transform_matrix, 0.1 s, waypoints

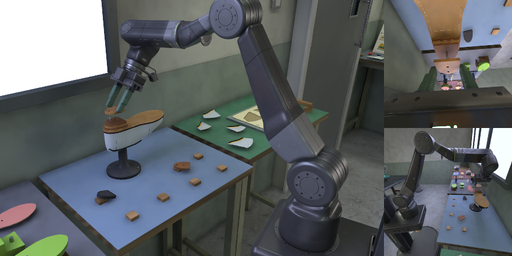R 692 10 244, 15 58 -80, -97 24 0, 46. Base. Camera -25 774 647, 45 -79 -42, -86 -50 2
matrix: -0.193 -0.970 0.147 0.692 -0.781 0.242 0.576 0.010 -0.594 -0.003 -0.804 0.244; gripper: 0.046
base: 0.000 0.000 0.000

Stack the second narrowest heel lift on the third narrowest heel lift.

matrix: -0.200 -0.968 0.150 0.692 -0.774 0.250 0.582 0.010 -0.601 0.000 -0.799 0.223; gripper: 0.037
base: 0.001 0.000 0.000
